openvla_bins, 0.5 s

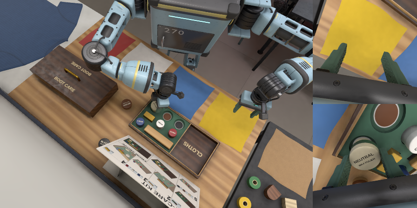R 2 6 993, -22 44 87, 17 90 -41, 54. L 392 38 875, -8 49 87, -94 -31 9, 67. Base. Camera 969, 6 -42 -91

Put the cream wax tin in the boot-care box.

129 129 137 128 128 128 118 128 128 128 128 128 128 155 128 128 128
